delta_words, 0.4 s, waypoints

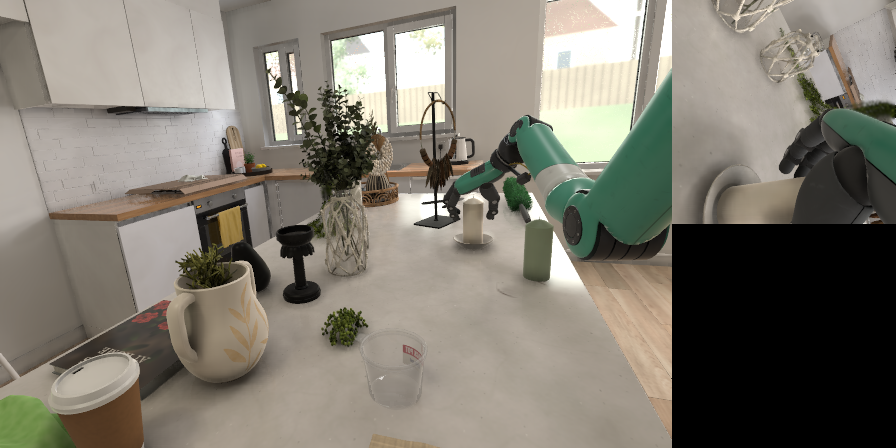R 366 257 982, 20 87 46, -91 -1 41, 69, tips 21 13 153, 30 103 155, 6 103 155. Camera 357, -2 25 97, 100 8 0

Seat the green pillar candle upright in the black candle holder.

R left 5 up 45 near 34 open 23t500489500i500512500m500512500
